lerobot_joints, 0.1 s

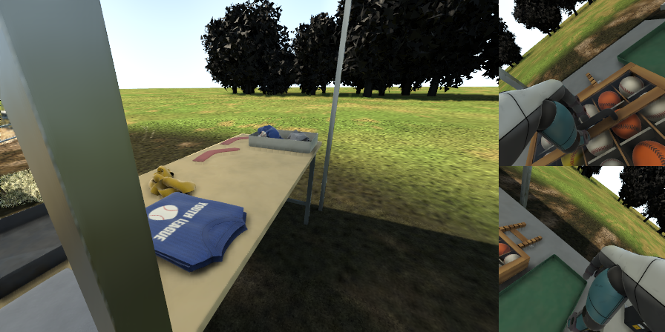R joints 103 96 -29 111 -89 89 -156, 554 -580 342, 1 0 -100, 99 -12 1, 53, tips 21 8 153, 21 108 155, 9 54 93. L joints 139 22 -92 113 62 -78 76, 695 -140 136, 5 2 -100, -94 33 -4, 13, tips 21 -40 153, 33 -74 154, 9 -74 154. Torso joints 262. Base. Camera 2120 1806 437, -14 92 -36, 99 15 -1
{"right_j1.pos": 102.8, "right_j2.pos": 96.4, "right_j3.pos": -28.9, "right_j4.pos": 111.0, "right_j5.pos": -88.7, "right_j6.pos": 88.9, "right_j7.pos": -156.5, "right_grip.pos": 45, "right_thumb_x.pos": 21.0, "right_thumb_y.pos": 7.6, "right_thumb_z.pos": 153.2, "right_index_x.pos": 21.0, "right_index_y.pos": 108.4, "right_index_z.pos": 154.7, "right_middle_x.pos": 8.8, "right_middle_y.pos": 54.0, "right_middle_z.pos": 92.5, "left_j1.pos": 138.7, "left_j2.pos": 21.9, "left_j3.pos": -91.8, "left_j4.pos": 113.0, "left_j5.pos": 62.2, "left_j6.pos": -78.3, "left_j7.pos": 75.7, "left_grip.pos": 11, "left_thumb_x.pos": 21.0, "left_thumb_y.pos": -40.1, "left_thumb_z.pos": 152.8, "left_index_x.pos": 33.5, "left_index_y.pos": -73.6, "left_index_z.pos": 154.3, "left_middle_x.pos": 8.8, "left_middle_y.pos": -73.9, "left_middle_z.pos": 154.4, "t1.pos": 262.2, "forward.pos": 0.0, "left.pos": 0.0, "turn_left.pos": 0.0}

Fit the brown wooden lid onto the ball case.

{"right_j1.pos": 102.8, "right_j2.pos": 96.4, "right_j3.pos": -28.9, "right_j4.pos": 111.0, "right_j5.pos": -88.7, "right_j6.pos": 88.9, "right_j7.pos": -156.5, "right_grip.pos": 45, "right_thumb_x.pos": 20.8, "right_thumb_y.pos": 7.6, "right_thumb_z.pos": 153.2, "right_index_x.pos": 21.0, "right_index_y.pos": 108.6, "right_index_z.pos": 154.7, "right_middle_x.pos": 8.8, "right_middle_y.pos": 54.0, "right_middle_z.pos": 91.8, "left_j1.pos": 138.7, "left_j2.pos": 21.9, "left_j3.pos": -91.8, "left_j4.pos": 113.0, "left_j5.pos": 62.2, "left_j6.pos": -78.4, "left_j7.pos": 75.7, "left_grip.pos": 27, "left_thumb_x.pos": 21.0, "left_thumb_y.pos": -29.1, "left_thumb_z.pos": 152.8, "left_index_x.pos": 33.5, "left_index_y.pos": -84.6, "left_index_z.pos": 154.3, "left_middle_x.pos": 8.8, "left_middle_y.pos": -84.9, "left_middle_z.pos": 154.4, "t1.pos": 262.2, "forward.pos": 0.1, "left.pos": 0.0, "turn_left.pos": 0.0}
